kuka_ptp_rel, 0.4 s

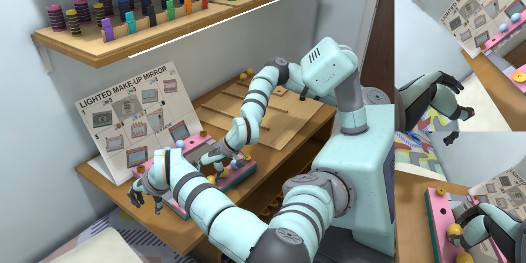R joints 131 16 -84 97 95 -88 116, 447 193 64, 0 0 -100, 91 42 0, 24, tips 13 21 104, 18 57 105, 4 57 105. L joints 86 129 -60 124 115 -62 48, 467 427 136, 0 -1 -100, -100 -8 1, 42, tips 12 -12 104, 18 -66 105, 3 -67 105. Torso joints 94. Base. Camera -12 802 754, 53 -64 -56, -79 -61 -5

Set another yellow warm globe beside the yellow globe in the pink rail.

R: GRIP(32.0)
R: SET_thumb({thumb_x 0.0, thumb_y -10.5, thumb_z 0.8})
R: SET_index({index_x 0.2, index_y 8.5, index_z 0.6})
R: SET_middle({middle_x -0.2, middle_y 8.5, middle_z 0.7})
L: GRIP(41.6)
